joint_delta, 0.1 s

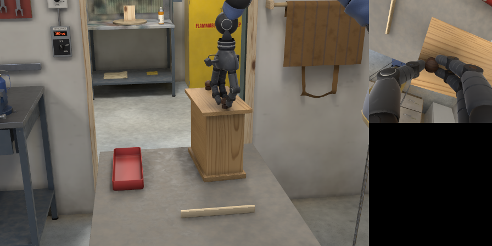R joints 132 24 -130 120 -53 23 -122, 653 -92 305, -1 2 -100, 53 -84 -2, 19, tips 0 -22 177, 15 20 177, -15 20 177. Torso joints 793. Base. Camera 668 1509 797, 8 -94 -34, -100 -8 -1

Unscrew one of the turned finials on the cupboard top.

R515492479503523505267485t500510496i500494498m500494498 B500500500
